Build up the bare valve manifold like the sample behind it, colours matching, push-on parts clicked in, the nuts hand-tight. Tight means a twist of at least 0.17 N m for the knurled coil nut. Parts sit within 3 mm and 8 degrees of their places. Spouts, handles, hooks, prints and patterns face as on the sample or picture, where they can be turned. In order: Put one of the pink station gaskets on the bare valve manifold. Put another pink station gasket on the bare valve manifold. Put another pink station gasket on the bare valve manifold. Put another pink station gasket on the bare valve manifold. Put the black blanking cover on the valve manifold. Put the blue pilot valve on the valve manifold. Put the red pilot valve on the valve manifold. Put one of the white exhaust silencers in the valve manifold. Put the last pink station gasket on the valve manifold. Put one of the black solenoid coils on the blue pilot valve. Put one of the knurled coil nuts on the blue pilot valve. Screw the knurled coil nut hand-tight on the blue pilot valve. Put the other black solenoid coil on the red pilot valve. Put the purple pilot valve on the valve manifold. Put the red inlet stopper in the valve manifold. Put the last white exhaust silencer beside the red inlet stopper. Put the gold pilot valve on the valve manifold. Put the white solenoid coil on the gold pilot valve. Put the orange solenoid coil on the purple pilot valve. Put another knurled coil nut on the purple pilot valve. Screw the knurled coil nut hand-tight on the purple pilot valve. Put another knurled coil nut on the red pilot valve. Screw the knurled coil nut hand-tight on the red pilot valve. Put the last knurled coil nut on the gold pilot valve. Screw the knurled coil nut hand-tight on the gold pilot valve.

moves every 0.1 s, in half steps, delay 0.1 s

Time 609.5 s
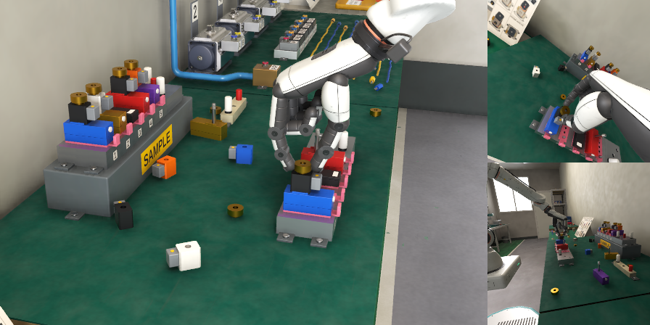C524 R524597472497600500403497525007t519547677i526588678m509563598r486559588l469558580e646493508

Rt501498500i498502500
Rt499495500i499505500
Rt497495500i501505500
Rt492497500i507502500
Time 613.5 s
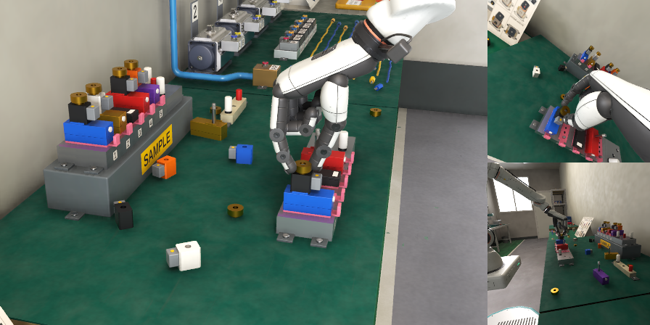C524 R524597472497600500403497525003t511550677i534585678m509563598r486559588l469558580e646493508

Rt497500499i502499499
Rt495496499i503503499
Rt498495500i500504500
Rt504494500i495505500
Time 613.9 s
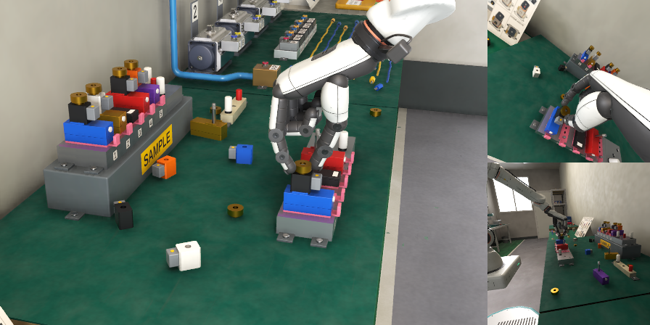C524 R524597472497600500403497525004t509549676i535587678m509563598r486559588l469558580e646493508

Rt511495500i490505500
Rt513496500i488504500
Rt499500500i501499500
Rt501499500i497500500m500499505r500499502l500499501
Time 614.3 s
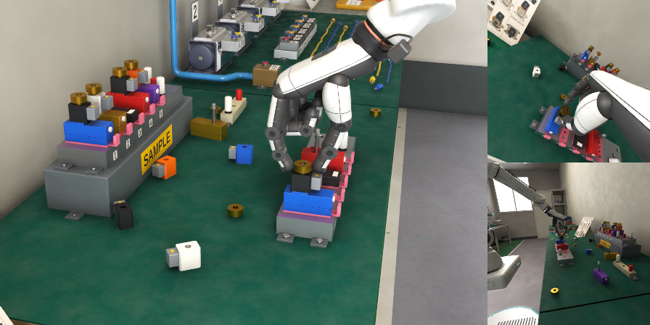C524 R524597472497600500403497525014t517543676i526593678m509563598r486559588l469558580e646493508

Rt503498500i496499500m500499507r500500503l501498504
Rt506501500i493504500r500498505l501498504
Rt503505500i497498500r500499504l501499503
Rt501504500i500495500
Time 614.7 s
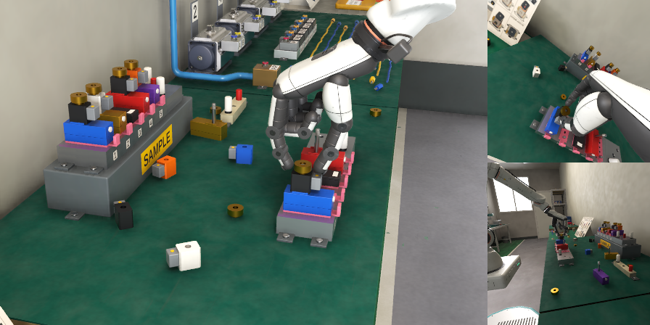C524 R524597472497600500403497525015t520542676i522593678m509562604r486558591l470556583e646493508

Rt500504500i500495500
Rt500499500i500495500
Rt500501499i500497499
Rt501506498i501493498m500500498r500500498l500500498
Rt502511497i502489496m500500495r500500496l501500496
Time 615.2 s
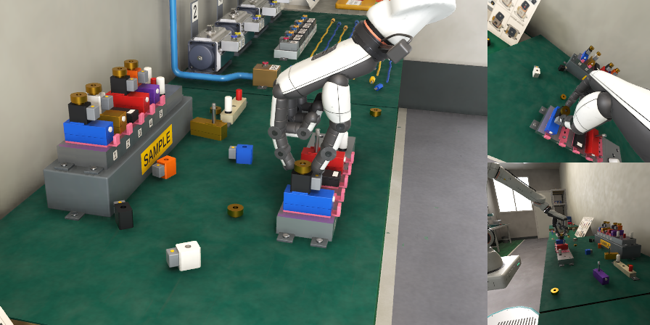C524 R524597472497600500403497525009t521545676i522589678m509562605r486557594l470556584e646493508

Rt501511497i502488496r500500496
Rm500500495r500500496l501501496
Ri501489497m500500496r500500496l501501496
Rm500500496r500501496
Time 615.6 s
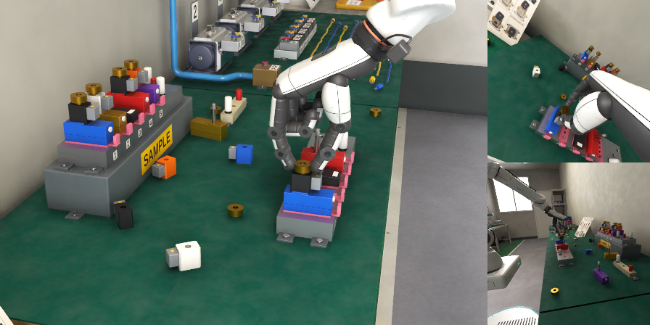C524 R524597472497600500403497525007t521547676i522588677m509562599r486557589l470556580e645493508

Rm500500496r500501496l500501497
Rm500500496r500501496l500501497
Rm500500496r499501496l500501497
Rm500500496r499501496l500501497
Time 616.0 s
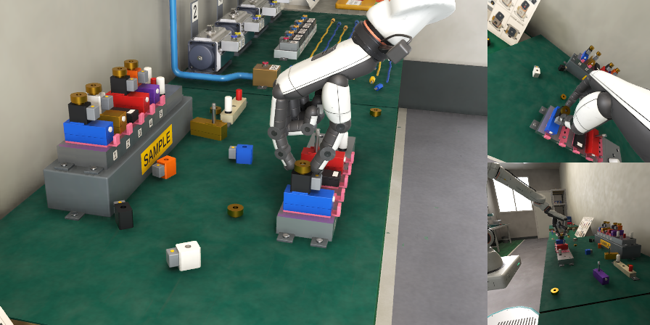C524 R524597472497600500403497525007t521547676i522588678m510563595r486558584l470558576e646493508

Rm500501496
Rr500502498l500501498
hold
hold
Rr499502499
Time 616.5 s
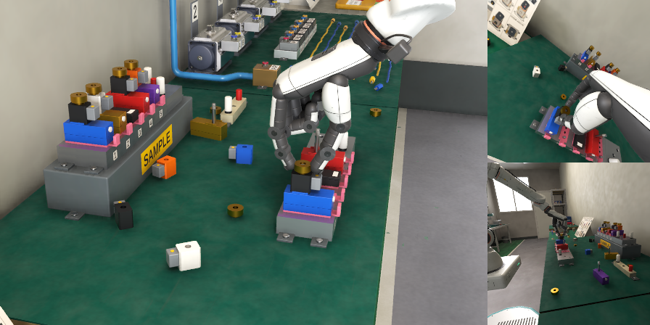C524 R524597472497600500403497525008t521547676i522588678m510564590r486561580l469559572e646493508

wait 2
Rt501511497m500500501r500499501l500500501
Rt500499499i500501499m500500503r500499502l500499502
Rt499495500i500505500m500499504r500499503l501499503
Rt495496500i505504500m500500504r500499503l501499503
Rt488500500i512500500m500500503r500499503
Rt484506500i516494500m500500503r500499503l501500502
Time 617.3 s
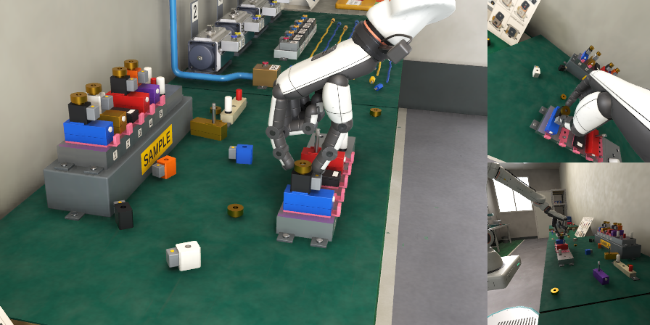C524 R524597472497600500403497525012t521544675i522591677m510563593r486560582l469558574e646493508

Rt485509500i513492500l501500502
Rt494510500i506491500m500500502r500500502
Rt504511499i498489498m500500502
Rt510513499i494487497r500500501l500500501
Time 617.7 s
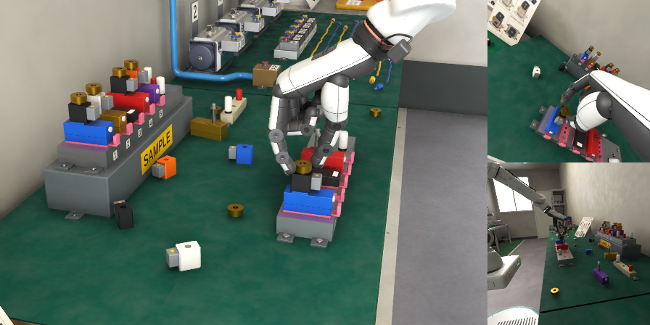C524 R524597472497600500403497525002t502551676i540585678m510563596r486559586l469558577e646493508

Rt512508499i494490497r500500501
Ri495491497m500500501
Rt512506499i495492497r500500501l501500501
Rt512507498i494491496
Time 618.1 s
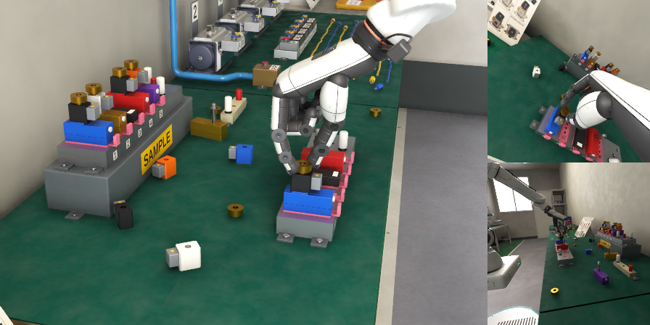C524 R524597472497600500403497525000t507554676i537582678m510563598r486559587l469558578e646493508

Rt513508497i493491496
Rt513509496i493490495
Rt513510496i493489495
Rt513512496i494488496m500500501
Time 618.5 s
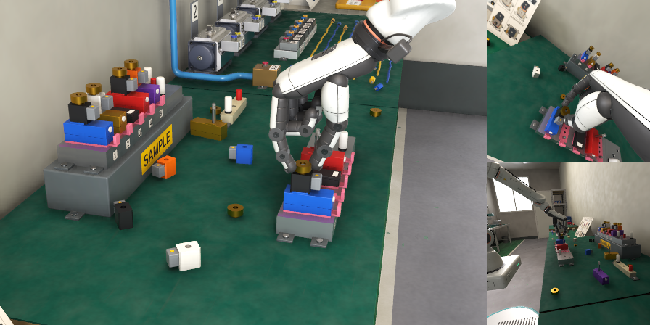C524 R524597472497600500403497525004t512549676i530586678m510563599r486559588l469558579e646493508

Rt512513496i496487496r500500501
Rt506500500i496501500
Rt504497500i498503500
R503498501500500500500t504496500i499505500
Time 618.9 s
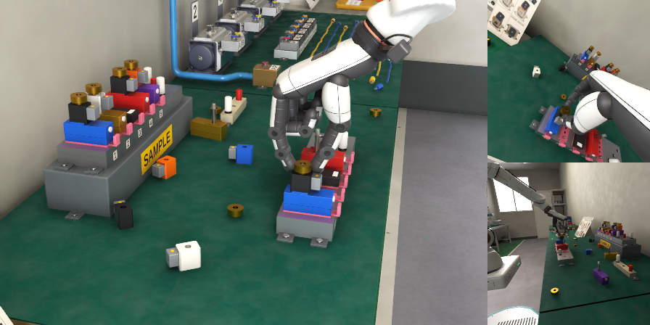C524 R524597472497600500403497524007t517547676i523588678m510563599r486559588l469558579e646493508

Rt500497500i503503500
Rt492500500i509500500
Rt485505500i514495500
Rt484508500i515492500
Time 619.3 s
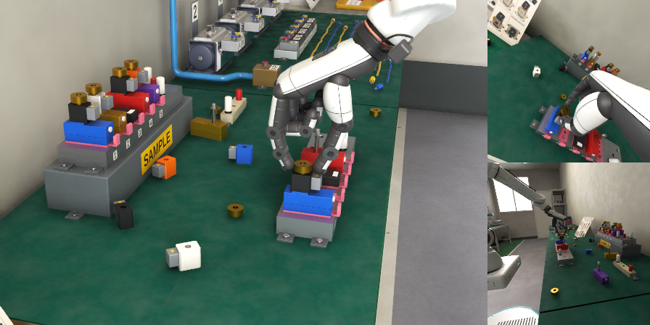C524 R524597472497600500403497524014t518543676i525592678m510563600r486559588l469558579e646493508

Rt490509499i509492499
Rt500510499i501491498
Rt508513499i495488497
Rt511513498i494487496
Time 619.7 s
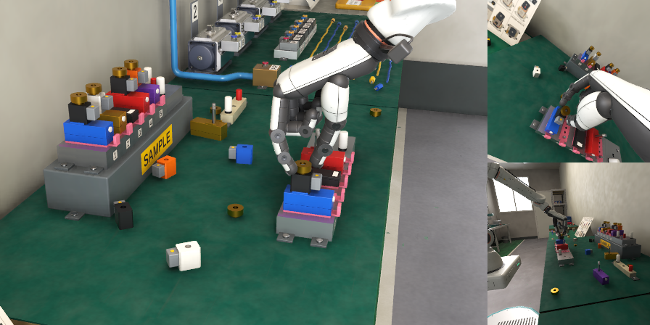C524 R524597472497600500403497524000t503552676i539583677m510563600r486559588l469558579e646493508

Rt511507499i495490497
Rt511507499i495491497
Rt511506499i494491497
Rt512507498i493491496
